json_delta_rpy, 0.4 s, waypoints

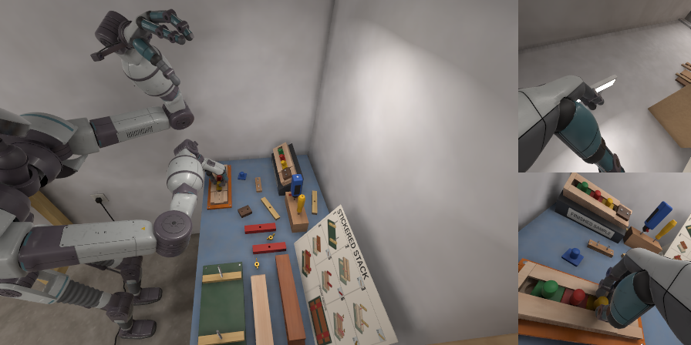R 618 324 60, 1 1 -100, 97 -24 1, 12, tips 21 39 153, 34 72 155, 9 71 154. L 615 84 756, 71 -46 -54, -38 40 -83, 119, tips 21 14 152, 30 -130 154, 6 -130 154. Base. Camera 757 -545 962, 6 71 -70, 99 -10 -1

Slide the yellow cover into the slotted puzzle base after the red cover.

{"right": {"position": {"x": 0.1, "y": -0.1, "z": -0.2}, "grip": 0.12, "thumb": {"thumb_x": 0.0, "thumb_y": -1.0, "thumb_z": 0.0}, "index": {"index_x": 0.0, "index_y": 1.0, "index_z": 0.0}, "middle": {"middle_x": 0.0, "middle_y": 1.0, "middle_z": 0.0}}, "left": {"position": {"x": 0.5, "y": -0.6, "z": -0.6}}, "base": {"forward": 0.4, "left": -0.2, "turn_left": 0.0}}
